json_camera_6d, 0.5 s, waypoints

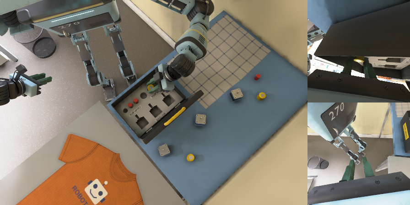R -448 -103 963, 40 -34 85, 87 45 -22, 25. L -15 -68 1052, -63 37 69, 19 93 -33, 28. Base. Camera 1829, -7 -32 -94
{"right": {"position": [-0.448, -0.103, 0.963], "rotation": [0.304, -0.827, -0.474, 0.866, 0.447, -0.225], "gripper": 0.025}, "left": {"position": [-0.015, -0.068, 1.052], "rotation": [0.757, 0.079, 0.648, 0.185, 0.926, -0.329], "gripper": 0.028}, "base": [0.000, 0.000, 0.000]}

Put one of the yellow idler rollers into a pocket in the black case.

{"right": {"position": [-0.448, -0.103, 0.963], "rotation": [0.304, -0.827, -0.474, 0.866, 0.447, -0.225], "gripper": 0.025}, "left": {"position": [-0.016, -0.074, 1.036], "rotation": [0.757, 0.080, 0.648, 0.184, 0.926, -0.329], "gripper": 0.001}, "base": [0.000, 0.000, 0.000]}
